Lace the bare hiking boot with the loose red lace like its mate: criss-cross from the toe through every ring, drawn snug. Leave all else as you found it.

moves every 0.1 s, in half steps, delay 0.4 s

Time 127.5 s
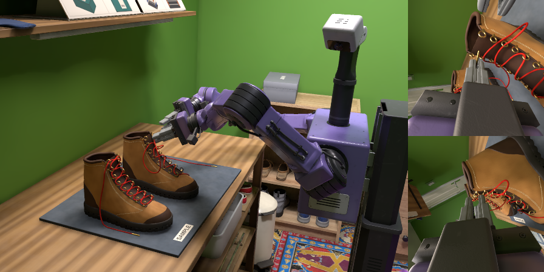C520 R465613591427535441539592508012e572629661 L460617569409540511541591506003e526565484

L500502500
hold
hold
L500502500
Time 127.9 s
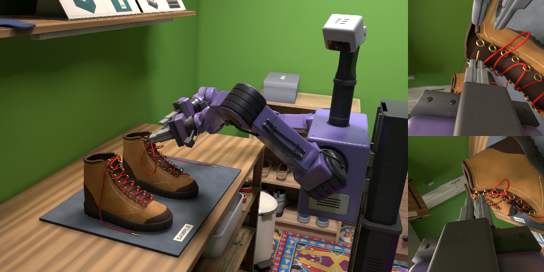C520 R465613591427535441539592508012e572629661 L458618571408538510539592507003e524566490

R498504498 L498502504500498502500
R494506494 L494504506500496502500
R488508491 L493504510
R487508489 L495504510
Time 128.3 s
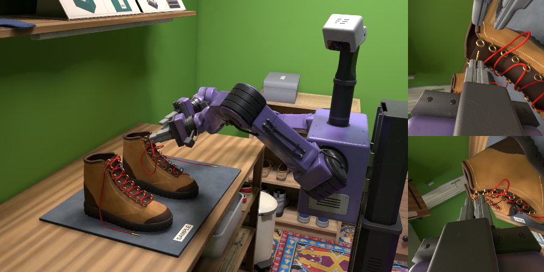C520 R465613591427535441539592508012e572629661 L458618571408538510539592507003e524566490

R483510487500502502500 L499502510500502500500
R481512483 L501500512502506500500
R479512481 L501500514504512500500
R479512483500502500500 L499502518508518500500
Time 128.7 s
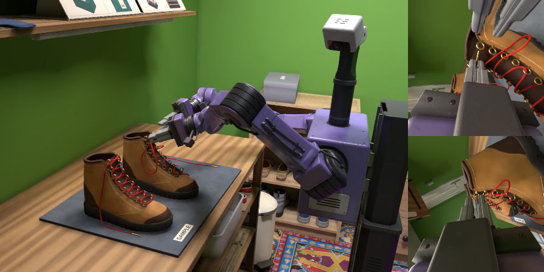C520 R464614590428535441539592508012e572629660 L457618572408537508538592508003e524566492

R481510485 L499502518508520502500
R483510487 L499502518510522503500
R486508491 L499500514508518502500
R490506491 L501500510506514500500
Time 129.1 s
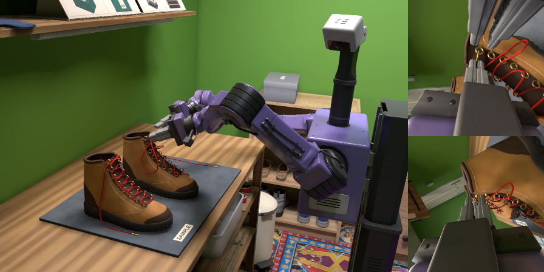C520 R461616587427535442538592507012e569629658 L457618574408537512538592508003e524566492

hold
hold
hold
R500502500502500500488 L500502500
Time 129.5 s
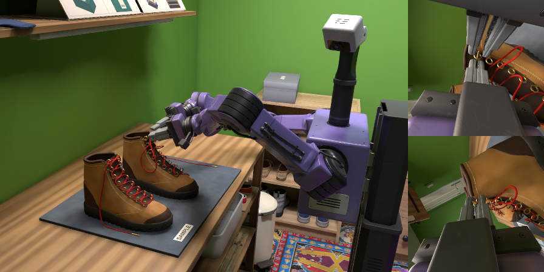C520 R458617585427535442538592507012e567629655 L457618577410535525538592508003e523568488

hold
R500502500
hold
hold
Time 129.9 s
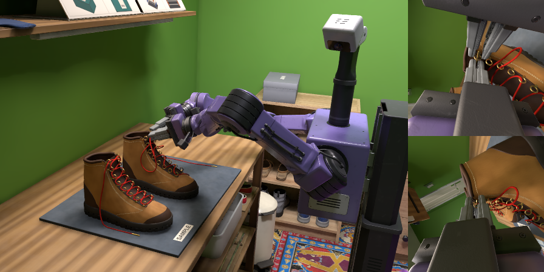C520 R458617585426535442538592507010e567629655 L457618577410535527538592508003e523568486

hold
L500502500500500500510
L500502500500500500509
hold
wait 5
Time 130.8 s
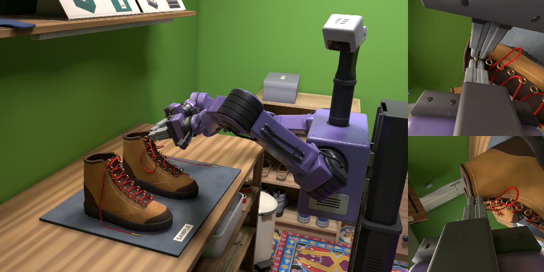C520 R457617585426536442538592508003e567628655 L457618577410535527538592508003e522568486

hold
hold
hold
R502502502
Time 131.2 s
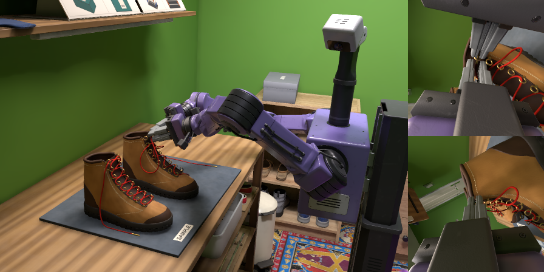C520 R458617585426536442538592508003e567628655 L457618577410535527538592508012e523568486

R502502506
R503500514
R505498522
R506496530e513502513
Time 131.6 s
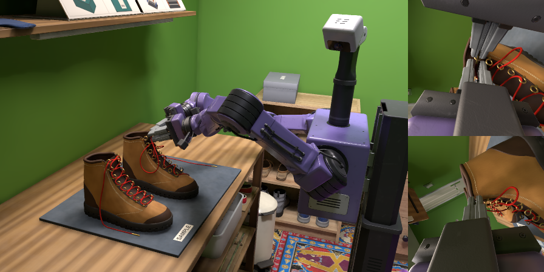C520 R457617585426536442538592508003e567628655 L457618577410535527538592508012e523568486

R510494539e515502515 L502502498
R519492549498502496500e523498523 L510496493498502502500
R529486564498506492500 L517488485494506504500
R541478582497510486500e545460553 L511482477486512507500e512494461
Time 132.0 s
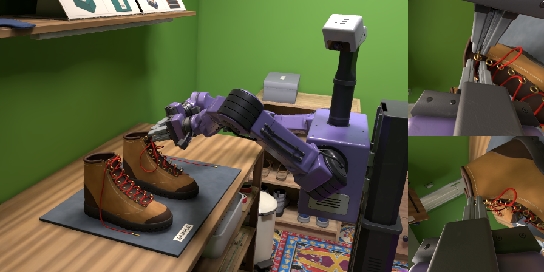C520 R458617587426536442538592508003e567628656 L457618577410535527538592508012e523568486

R549470599497512482500 L498480472479518509500e511498451
R554466611495514476500 L484484471477520509500e509502452
R556464617495514474500 L477486477479518509500e508500460
R557464619495514474500 L485494485486512505500e507500476
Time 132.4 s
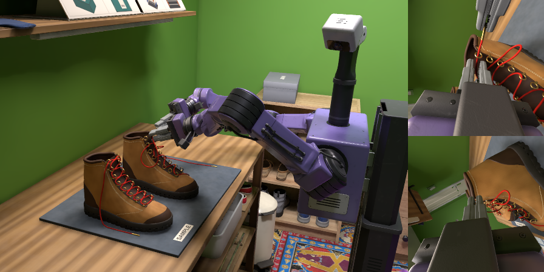C520 R461615596426537443541591506003e571628659 L458617576410534528537593506012e523568485

R557462619495516474500 L494498494
R557464619495516474500 L508504504
R557464619495516474500 L519512515
R557464619495514474500e539462518 L527520528
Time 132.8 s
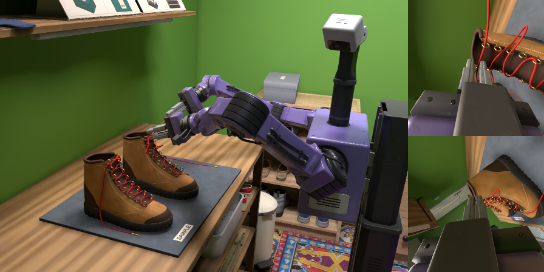C520 R470609614427545448552585501003e580621669 L456614571412534533532594490012e524568478

R557464619495514476500e531466514 L526528535
R556466615497514476500e528468510 L520528537
R552468607497514478500e522464507 L512526531
R543474587497512480500e512470503 L507518518
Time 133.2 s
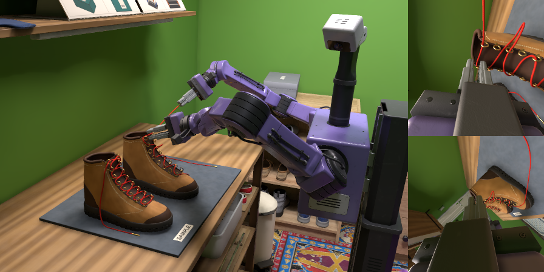C520 R479603634430554454564577493003e589614674 L457614572412534534532594488012e525568477

R533480564499510486500 L504510508
R520490537498506492500 L500504502
R509494517500502496500
hold
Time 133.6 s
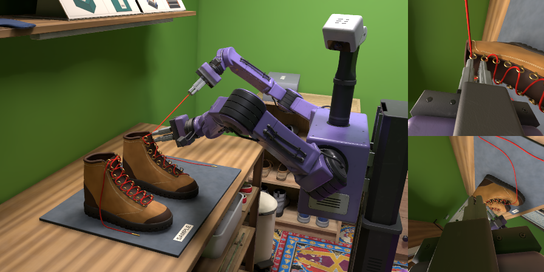C520 R489597653434562458573567486003e595609677 L461618578412534534532594488012e523568483

hold
hold
hold
hold
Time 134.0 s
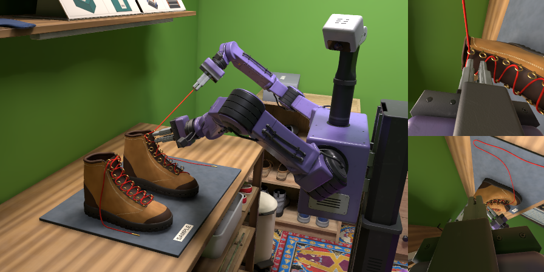C520 R492594659436565459576563483003e596607677 L461619579412534534532594488012e523568484

R502502502
R504502506
R505500510
R505498512
R507498512
R507498512
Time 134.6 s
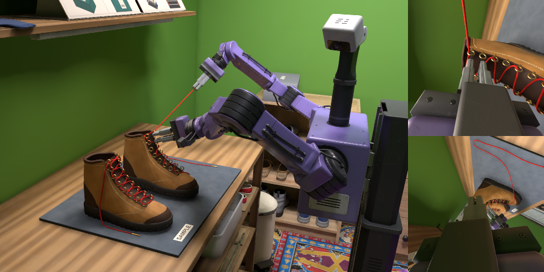C520 R492594659436565459576563483003e596606677 L461619579412534534532594488012e523568484

R507498512
R507498512
R505498512
R505498512
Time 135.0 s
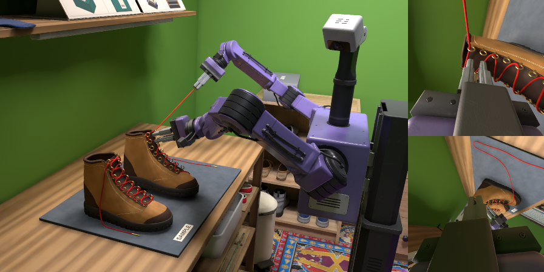C520 R493594661436565459576563483003e597606677 L461619579412534534532594488012e523568484

R505498512
R507498512
R507498512
R507498512
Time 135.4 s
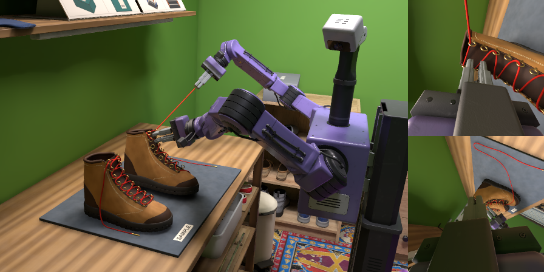C520 R493593663436565459576563483003e597606677 L461619579412534534532594488012e523568484

R507498512
R507498512
R505498512
R505498512
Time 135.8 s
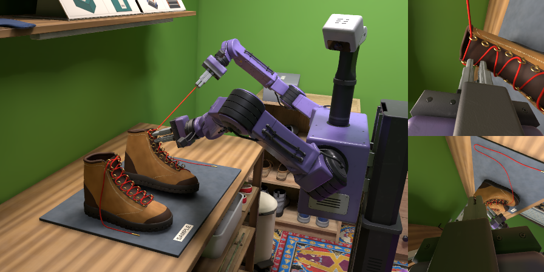C520 R494592665436565459576563483003e598605677 L461619579412534534532594488012e523568484

R505500512
hold
hold
hold
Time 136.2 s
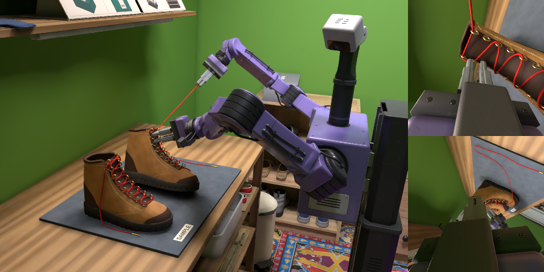C520 R495592667436565459576563483003e598605677 L461619579412534534532594488012e523568484

hold
L512494493
R500502498 L523486483
R498504492 L517476475
R495506482 L501472474500498500500
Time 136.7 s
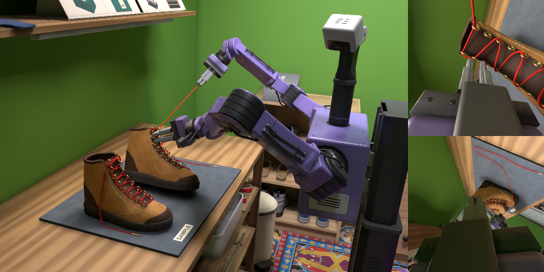C520 R496592668436565459576563483003e598605677 L461619579412534534532594488012e523568484

R489508475 L491480481
R488510471e490502497 L491490489
R487510473e488504497
R489510473e490506497 Le500502496
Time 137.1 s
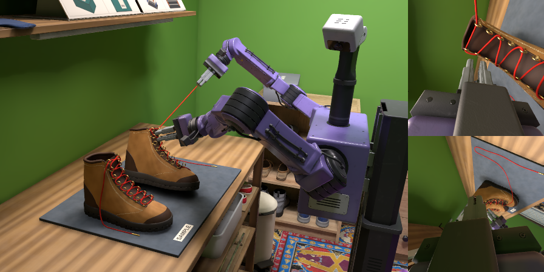C520 R496592668436565459576563483003e598605677 L463616576412534534532594488012e525566482

R489510473
R489512473
R487510473
R488510471
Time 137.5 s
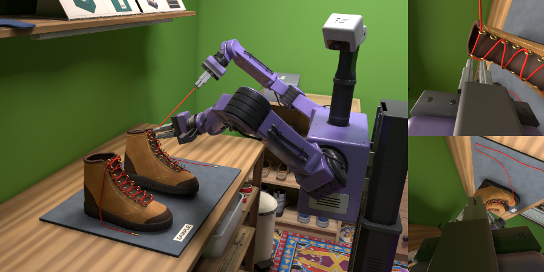C520 R493593663437566459576563483003e597605677 L462614574412534533532594488012e526565479

R489510473
R489510473
R489510473
R488510471
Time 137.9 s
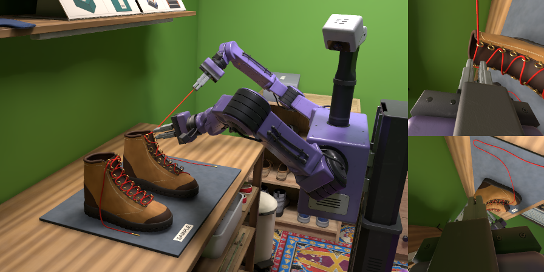C520 R491594658436566459576563483003e596606677 L462614574412534533532594488012e526566479

R488510471
R487510473
R491508481e488504495
hold
